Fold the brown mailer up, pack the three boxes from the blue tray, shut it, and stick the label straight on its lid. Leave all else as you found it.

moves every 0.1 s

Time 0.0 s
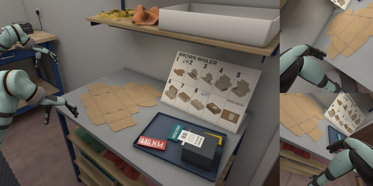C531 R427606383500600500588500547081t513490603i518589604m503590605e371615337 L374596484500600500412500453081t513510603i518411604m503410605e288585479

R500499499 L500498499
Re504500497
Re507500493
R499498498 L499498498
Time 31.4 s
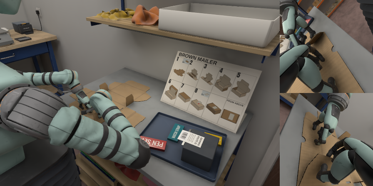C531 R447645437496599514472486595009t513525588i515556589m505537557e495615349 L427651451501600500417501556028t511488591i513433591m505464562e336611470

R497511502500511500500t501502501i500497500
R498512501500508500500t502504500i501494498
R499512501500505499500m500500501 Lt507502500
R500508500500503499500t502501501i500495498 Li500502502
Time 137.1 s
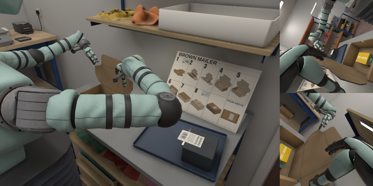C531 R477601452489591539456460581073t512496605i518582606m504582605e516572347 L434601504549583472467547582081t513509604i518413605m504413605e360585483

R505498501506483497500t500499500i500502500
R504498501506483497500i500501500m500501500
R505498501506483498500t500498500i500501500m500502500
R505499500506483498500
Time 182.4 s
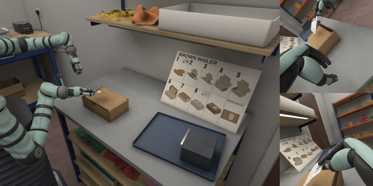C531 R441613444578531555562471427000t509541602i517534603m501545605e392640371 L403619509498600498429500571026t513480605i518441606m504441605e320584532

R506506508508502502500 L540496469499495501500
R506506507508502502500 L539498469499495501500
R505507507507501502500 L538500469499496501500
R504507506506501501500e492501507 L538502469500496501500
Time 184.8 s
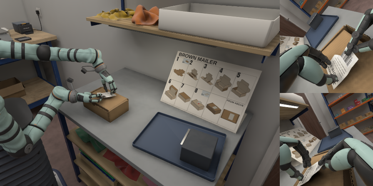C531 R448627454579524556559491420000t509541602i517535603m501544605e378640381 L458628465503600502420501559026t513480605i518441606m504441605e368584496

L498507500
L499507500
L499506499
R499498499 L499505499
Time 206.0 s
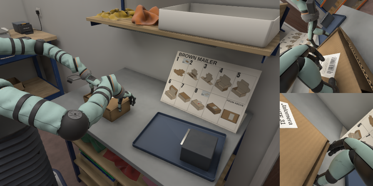C531 R482638444500600500569500572066t513500604i518579605m503579605e449589354 L445632464522598497411521541030t513490591i513431592m505464562e354581515

R498498501 L498502500
L498502500
R498498501
hold
Ri499501500 L499500500
Rt500499500
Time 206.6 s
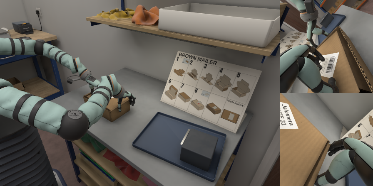C531 R481638444500600500569500572066t512500604i518579605m503579605e449589354 L445633464522598497411521541030t512490591i513431592m505464562e354582515

Lt501501500
L499501500502500501500
Rt501499501i501500500 L499501499503500503500
L500501499502500502500
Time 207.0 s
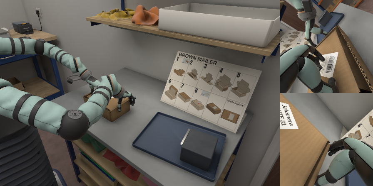C531 R481638444500600500569500572068t512499604i517579605m503579605e449589354 L445633464519598500411517542030t512490591i513431592m505464562e355581515

L501501499
Rt501501500 L501501499
Rt501502500i500497500m501499500 L501501499
Rt501507501i500494501m501498500 L502501498
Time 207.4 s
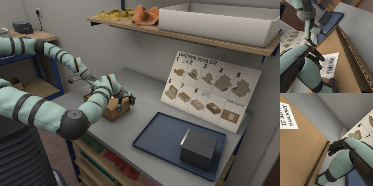C531 R481638444500600500569500572067t512499605i518578605m503578605e449589354 L445633463519598500411517542031t513491591i513431592m505464562e356580514

R499498500t501512501i500491501m500496500 L502501498
Rt501509501i500495501m500498500 L501501499
Rt500503500i500499500 L501501499
Rt500498500i500503500m500502500 Lt501499500
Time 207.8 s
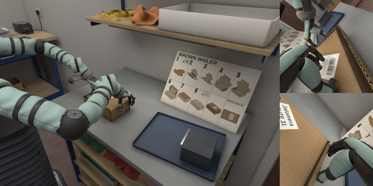C531 R481637444500600500569500572054t513508606i517573606m504576605e449589354 L446633463518598500411517542031t513491591i513431592m505464562e357580513

Rt500496499i500504499 L501501499
Rt500496499m500502500
Rt501496499
Rt501496500i501502500m500501500
Ri501502500 Lt501499500
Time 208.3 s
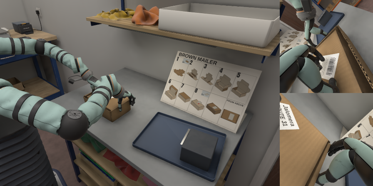C531 R481637444500600500569500572061t512504605i517576605m503578605e449589354 L446633463518598500411517542031t513491591i513431592m505464562e357580513

Rt501497500m500501500
Lt501498500
L501501499t501498499
Ri500502500 L502501499
L502501498t500498499
L502501498
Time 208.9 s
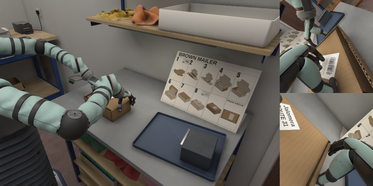C531 R481637444500600500569500572064t511502605i517578605m503579605e449589354 L447633463518598500411517542030t513490591i513431592m505464562e358580513

L502501498
L503501497
hold
Rt503498500 L502501498
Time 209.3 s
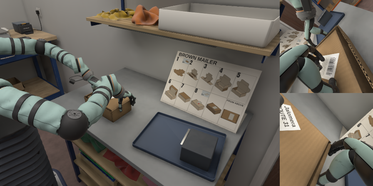C531 R482637444500600500569500572064t509502605i516579605m503579605e449589354 L447633462518598500411516542031t513491591i513431592m505464562e358580512

hold
hold
L502500498
Lt500497499
L502499498
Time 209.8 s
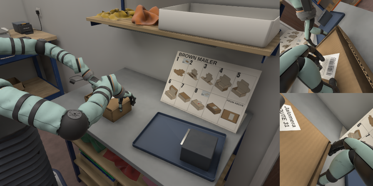C531 R482637444500600500569500572064t509502605i516579605m503579605e449589354 L448633462518598500411516542031t513491591i513431592m505464562e359580512

hold
L502498498t500496499
hold
L501498498
L501498498
L501497498t499495498
hold
L501496498t499494498
L501496498
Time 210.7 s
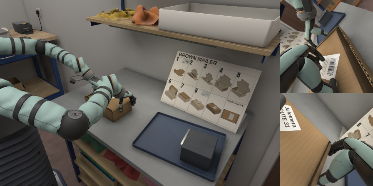C531 R482637444499600500570500572064t508502605i515579605m503579605e449589354 L449633462519598500411517542032t513492592i513431592m505464562e359580512

Lt499494497
hold
Lt499494496
Lt498494496
hold
L501496498
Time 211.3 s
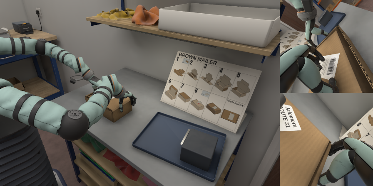C531 R482637444499600500570500572064t508503605i515580605m503579605e449589354 L448633462519598500411517542030t513490591i513431592m505464562e359580512

hold
L502496497
L502496497t499495496
hold
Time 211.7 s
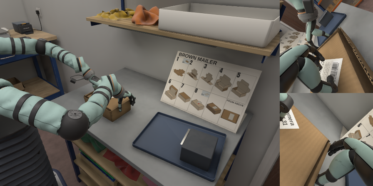C531 R481637444499600501569500572066t512501605i517579605m503579605e449589354 L449632462519598500411517542025t512485589i513431592m505464562e359579511

Rt502500500i501499500 L499497500t501503501
Rt501498500 Lt501506502
L498498500
Ri500501500
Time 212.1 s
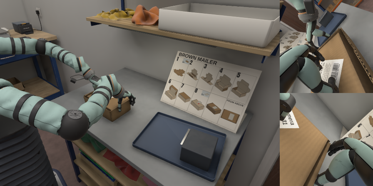C531 R481638444500600500569500572067t512499605i518579605m503579605e449589354 L449632462519598500411517542030t513490591i513431592m505464562e359579511

Ri500501500
R499496499t501499499 L498498500
R503482496 L494498502
R506469494500499500500t500500499 L490498505
R503476498501492500500 L488499506500501500500
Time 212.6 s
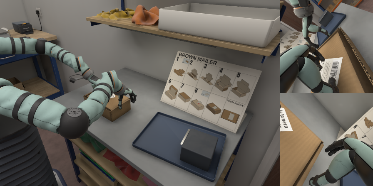C531 R483633443500600500569500572068t513499604i518579605m503579605e450585353 L448632462519598500411517542030t513490591i513431592m505464562e358579513

R498488503502485500500t500501501 L489500505
R497494504503483500500 L493500504
R497496504503482500500
R496496504503482500500
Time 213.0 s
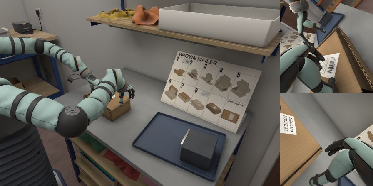C531 R483628444499600503552497586067t513499605i518579605m503579605e450584351 L445632464519598500411517543030t513490591i513431592m505464562e356580515

R495495504503483500500t500499500
R495495504503483500500t500504500i500497500m500498500
R496495503503482500500t500501500i500499500m500499500 L498498500
R496495503503482500500t500504500i500497500m500498500
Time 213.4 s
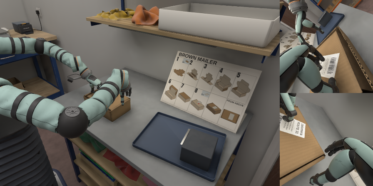C531 R481626446497600508523493597064t513501605i518578605m503578605e450585352 L445632464519598500411517543030t513490591i513431592m505464562e356579515

R495496503503482500500t500499500i500501500m500501500
R495496502503482500500
R495496502503482500500i500501500m500501500
R494497502503482499500
